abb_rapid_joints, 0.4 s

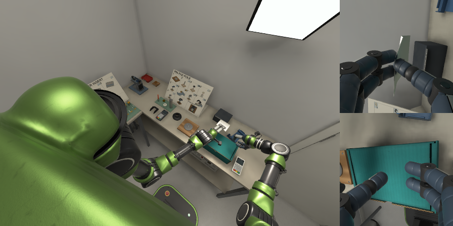R joints 2 21 76 64 -85 88, 642 -81 167, 21 40 -89, 0 -91 -41, 22, tips 0 -20 145, 12 19 147, -12 19 147. L joints -18 1 95 -4 -54 4, 656 45 192, 96 -25 -14, -13 6 -99, 0, tips 0 5 143, 12 -8 145, -12 -6 146. Torso joints 750. Base. Camera 91 47 928, 47 39 -79, 64 -77 0
T_ROB_R: MoveAbsJ [1.5,20.9,76.0,64.2,-85.1,87.8], vmax, fine, tool0;
T_ROB_R: g_MoveTo 22.0;
T_ROB_R: Set_thumb [0.0,-19.8,145.4];
T_ROB_R: Set_index [11.5,19.3,146.6];
T_ROB_R: Set_middle [-11.5,19.3,146.8];
T_ROB_L: MoveAbsJ [-18.5,1.0,94.6,-4.0,-53.6,4.0], vmax, fine, tool0;
T_ROB_L: g_MoveTo 0.0;
T_ROB_L: Set_thumb [0.0,5.2,143.5];
T_ROB_L: Set_index [11.5,-7.5,145.4];
T_ROB_L: Set_middle [-11.5,-6.1,146.4];
Set_torso [750.0];
Set_base [0.0,0.0,0.0];

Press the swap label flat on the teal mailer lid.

T_ROB_R: MoveAbsJ [1.5,21.0,75.9,64.2,-85.0,87.8], vmax, fine, tool0;
T_ROB_R: g_MoveTo 22.5;
T_ROB_R: Set_thumb [0.0,-19.7,145.5];
T_ROB_R: Set_index [11.5,19.9,146.6];
T_ROB_R: Set_middle [-11.5,19.8,146.8];
T_ROB_L: MoveAbsJ [-30.7,-5.6,96.4,-13.2,-52.3,20.3], vmax, fine, tool0;
T_ROB_L: Set_thumb [0.0,-6.2,138.1];
T_ROB_L: Set_index [11.5,3.0,140.4];
T_ROB_L: Set_middle [-11.5,5.2,141.3];
Set_base [-0.1,0.1,0.0];
